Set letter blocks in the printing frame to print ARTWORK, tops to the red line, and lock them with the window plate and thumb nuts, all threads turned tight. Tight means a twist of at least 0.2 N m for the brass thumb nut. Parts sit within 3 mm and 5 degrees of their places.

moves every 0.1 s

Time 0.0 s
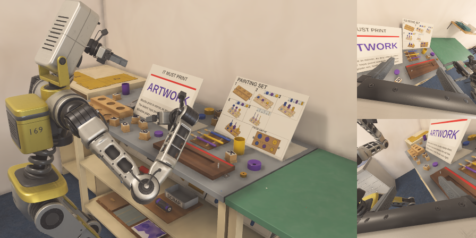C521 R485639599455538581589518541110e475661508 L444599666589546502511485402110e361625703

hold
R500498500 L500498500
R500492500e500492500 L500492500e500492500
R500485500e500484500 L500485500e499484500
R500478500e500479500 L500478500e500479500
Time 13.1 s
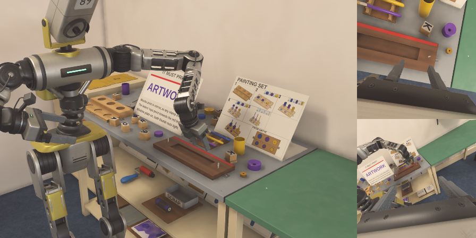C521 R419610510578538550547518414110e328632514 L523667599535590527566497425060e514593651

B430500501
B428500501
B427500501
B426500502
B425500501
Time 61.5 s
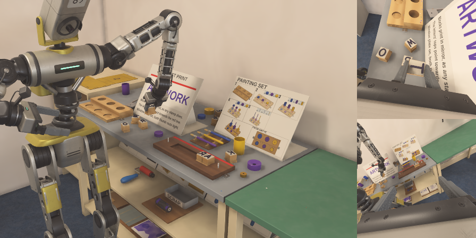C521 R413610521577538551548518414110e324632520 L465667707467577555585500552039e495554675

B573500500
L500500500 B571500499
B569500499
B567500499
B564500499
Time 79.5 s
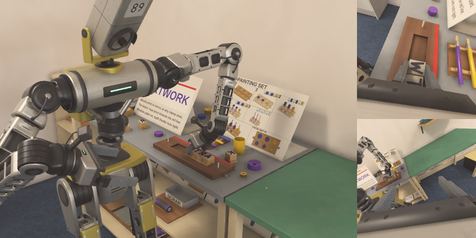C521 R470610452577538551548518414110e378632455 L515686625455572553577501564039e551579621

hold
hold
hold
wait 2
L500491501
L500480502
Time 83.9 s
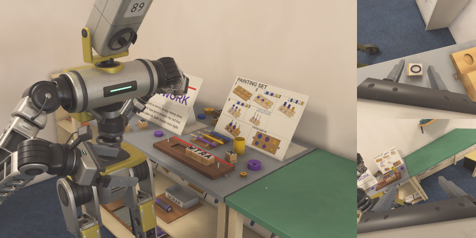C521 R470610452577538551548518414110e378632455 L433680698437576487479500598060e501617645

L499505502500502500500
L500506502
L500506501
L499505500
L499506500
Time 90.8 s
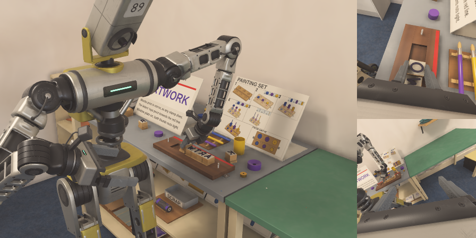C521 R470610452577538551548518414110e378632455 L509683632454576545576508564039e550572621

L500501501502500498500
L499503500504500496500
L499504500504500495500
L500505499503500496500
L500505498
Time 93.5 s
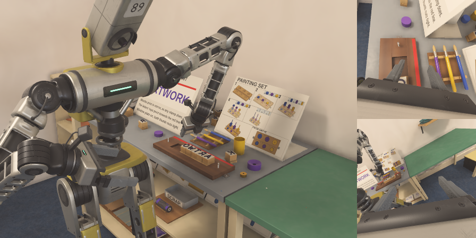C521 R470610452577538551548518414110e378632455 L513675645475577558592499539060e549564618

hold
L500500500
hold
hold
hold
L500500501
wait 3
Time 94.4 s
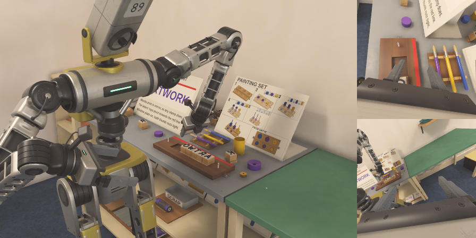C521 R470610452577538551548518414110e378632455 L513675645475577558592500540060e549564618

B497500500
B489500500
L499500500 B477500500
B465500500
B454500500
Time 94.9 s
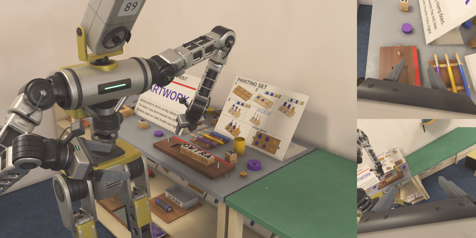C521 R463610460577538551548518414110e373632462 L506675654475577559592500540060e544564624

B446500501
B440500501
B436500500
B434500500
B435500501
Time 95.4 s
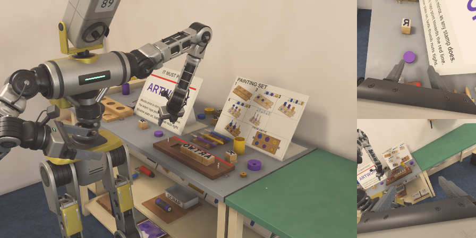C521 R442610486577538551548518414110e352632486 L484675680475577558592500540060e523564650

B438500501
B443500500
B451500500
B460500500
B471500500
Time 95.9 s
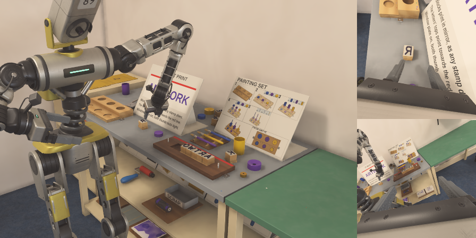C521 R425610507577538551548518414110e334632508 L467675701475577558592500540060e505564672

B483500500
hold
hold
hold
hold
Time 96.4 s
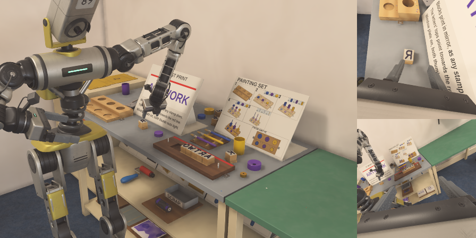C521 R423610509577538551548518414110e331632512 L466675702475577558592500540060e502564675

hold
hold
hold
L501500506500505500500
L502500512500510500500
L503501518500517500500
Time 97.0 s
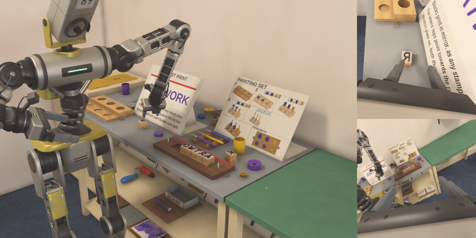C521 R423610509577538551548518414110e331632512 L466675704478577559594500535060e502565676

L504501523500523500500
L504501521500526500500
L504501517500527500500
L504501511500528500500
L503501506500528500500
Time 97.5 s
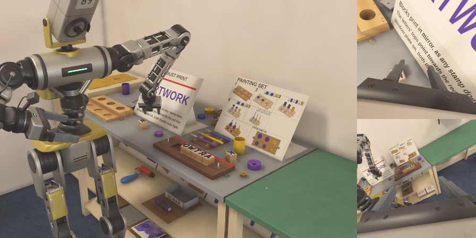C521 R423610509577538551548518414110e331632512 L468676715508577563599500487060e502572679

L501501500500528500500
L499500497500528500500
L497499495499528500500
L493498494498528500500
L487496494498528501500
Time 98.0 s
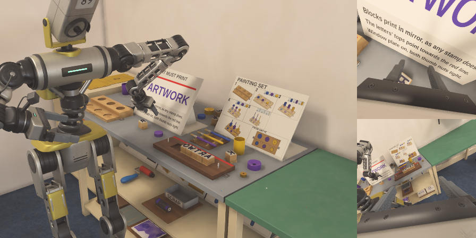C521 R423610509577538551548518414110e331632512 L467675713538578550580500439060e500585683

L482496494498527502500
L480501492498523502500
L481508491498518502500
L487513494499511501500
L493514497500505500500
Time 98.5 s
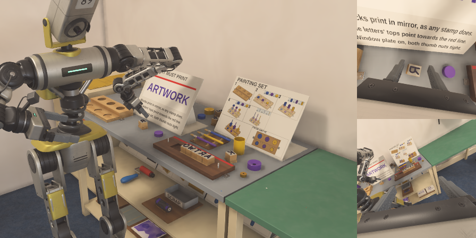C521 R423610509577538551548518414110e331632512 L457677710550581530552500414060e493598689

L498509499500502500500
hold
L500500500
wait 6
L501500499
hold
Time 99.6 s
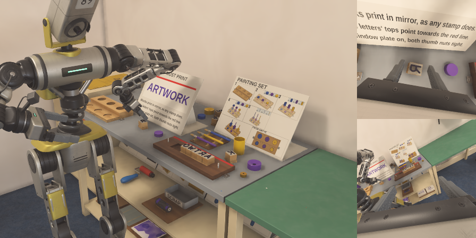C521 R423610509577538551548518414110e331632512 L457680709551581530550500414060e492600690

hold
hold
L500501500
L500504499
L500506499
L500506499
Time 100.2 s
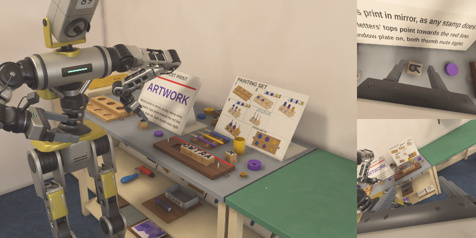C521 R423610509577538551548518414110e331632512 L457681709551581529550500414060e492601690

L500506500
L500506500
L500506500
L500505500
L500505500
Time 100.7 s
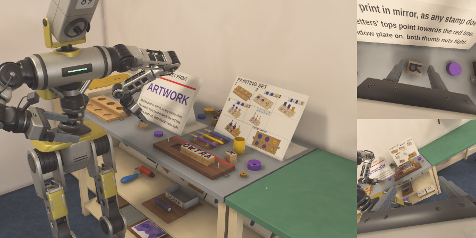C521 R423610509577538551548518414110e331632512 L457684709551581529550500414060e491603690

L499506500
L499506500
L500506500
L500506500
L500506500
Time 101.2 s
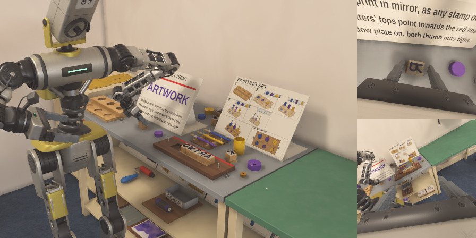C521 R423610509577538551548518414110e331632512 L457687709551581530550500414060e490605690

L500505500
hold
hold
L500500500500500500460
L500500500500500500460
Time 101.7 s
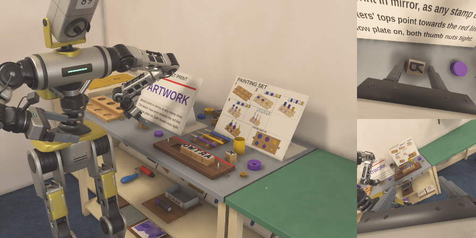C521 R423610509577538551548518414110e331632512 L457689709551581530550500414058e490605690

L500500500500500500460
L500500500500500500490
L500500500500500500490
L500500500500500500490
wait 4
L500490500
L501479500500501500500
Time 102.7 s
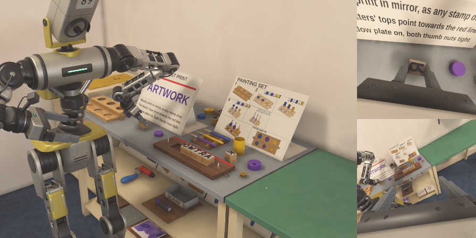C521 R423610509577538551548518414110e331632512 L457686709551581530550500413039e490605690

L504467499500502500500
L509462497500504500500
L522469491500511500500
L535482485500518500500
L544494478500524500500
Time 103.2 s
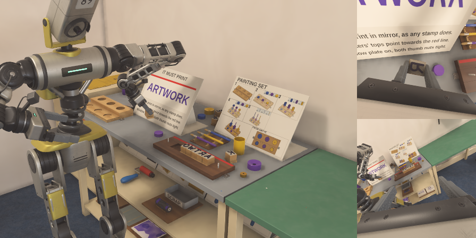C521 R423610509577538551548518414110e331632512 L468671704555581519532501405039e497590686

L547499472499527500500
L546501467499528500500
L543502463500528499500
L539502460500528499500
L535501458499527500500
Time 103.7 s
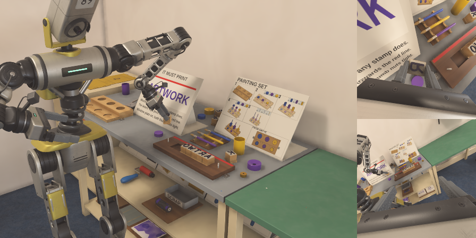C521 R423610509577538551548518414110e331632512 L489672687558581492486500401039e503574678

L530501455500527500500
L526501453500528500500
L521501452499528500500
L517500451499527500500
L512498450500524500500
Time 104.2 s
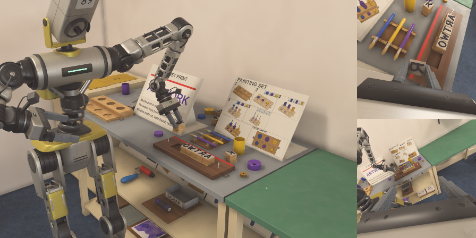C521 R423610509577538551548518414110e331632512 L503673659545581462436500424039e504563671

L508495450500519500500
L503492453500512501500
L499494458500507501500
L498509469500504500500
L498524482
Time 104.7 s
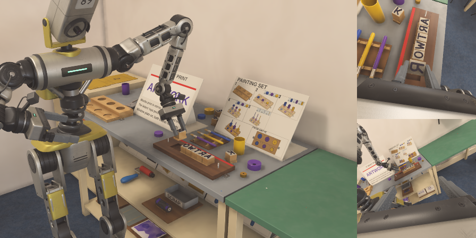C521 R423610509577538551548518414110e331632512 L504674638538581455423500436039e504558668

L499529493
L499524498
L499514500
hold
hold
hold
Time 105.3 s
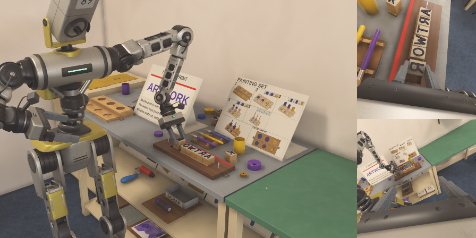C521 R423610509577538551548518414110e331632512 L504682637538581455423500436039e505570674

hold
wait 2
L502500500499500501500
L503501499497500503500
L504501498495500505500
L504501498495500505500
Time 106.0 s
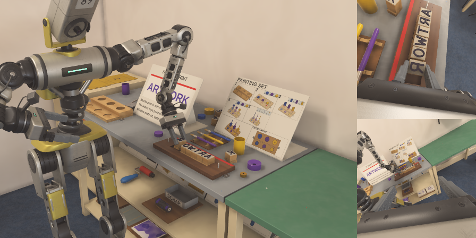C521 R423610509577538551548518414110e331632512 L505682637534581452423494436039e505569674

L503502499
L502503499
L501502500
L501501501
L501502500502500498500
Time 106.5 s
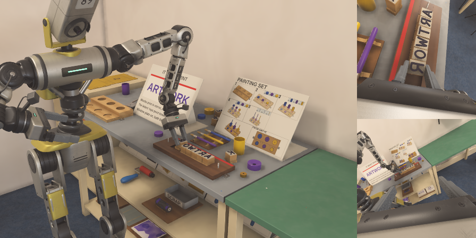C521 R423610509577538551548518414110e331632512 L506683636532580450424491436039e504570674

L500504500504500495500
L500505500504500495500
L499505501504500497500
L500504499502500498500
L502503498
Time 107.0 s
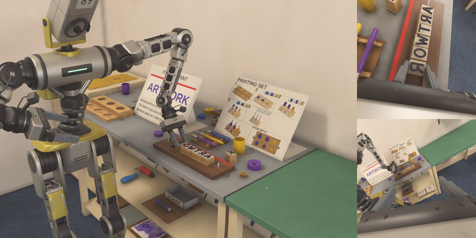C521 R423610509577538551548518414110e331632512 L506686636537581455423500436039e504573676

hold
L501500499
hold
hold
hold
L500500500500500500513
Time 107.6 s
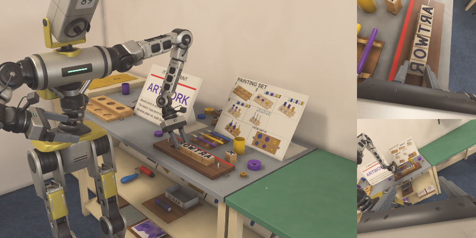C521 R423610509577538551548518414110e331632512 L506686635538581455423500436039e504574676

hold
hold
hold
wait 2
L500491500
L500481500
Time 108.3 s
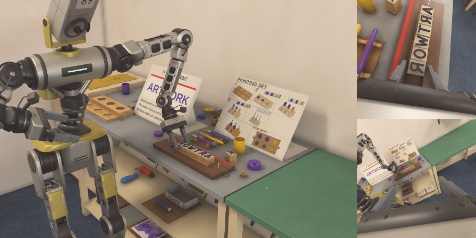C521 R423610509577538551548518414110e331632512 L506685636538581455423500436052e505572675

L502469499500499499500
L506463497499496499508
L516469494497490497500
L525480492495484495500
L533491492494479493500
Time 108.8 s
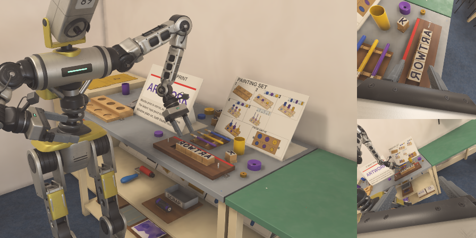C521 R423610509577538551548518414110e331632512 L512669633547577458433500426060e503558669

L537498494493475491500
L535500498494473490500
L532499503495473489500
L527498508497474489500
L523499511498474489500
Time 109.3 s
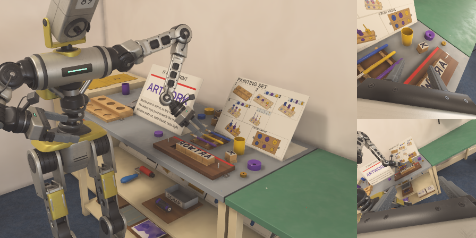C521 R423610509577538551548518414110e331632512 L530668633575563480475500403060e503571676

L521499512499475491500
L521500511500477495500
L526503506500480500500
L531505498499483505500
L533506489498486509500
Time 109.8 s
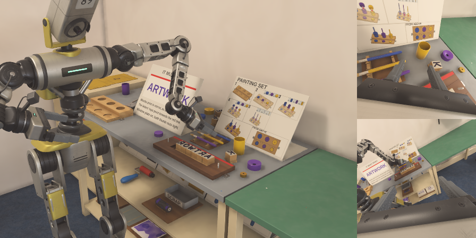C521 R423610509577538551548518414110e331632512 L541669638581557510512500401060e503585680

L531506481498487510500
L528506474497487510500
L524506469497487510500
L518510467497488509500
L512515469497491507500
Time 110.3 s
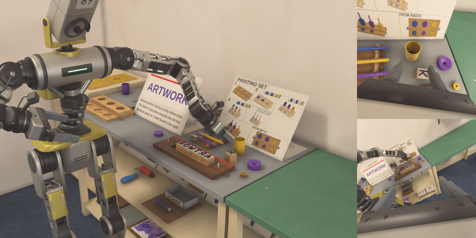C521 R423610509577538551548518414110e331632512 L557673624563573526539500408060e502610674

L507517479498495504500
L503516490499498502500
L501510498500499500500
L500504500
hold
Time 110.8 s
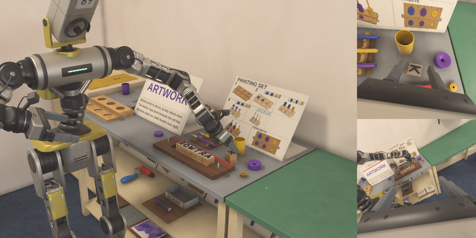C521 R423610509577538551548518414110e331632512 L559680618558576528544500410060e502619667

hold
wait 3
L500501500
L500503501499502500500
L500505501499503501500
L500506500
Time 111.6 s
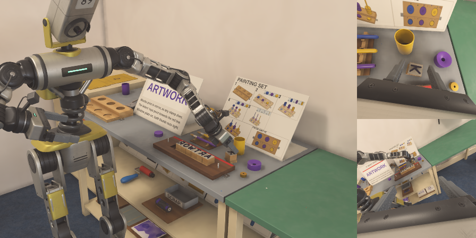C521 R423610509577538551548518414110e331632512 L559681618559577526541500409060e502619668

L500506500500501500500
L500506500
L500506500
L500506500
L500505500
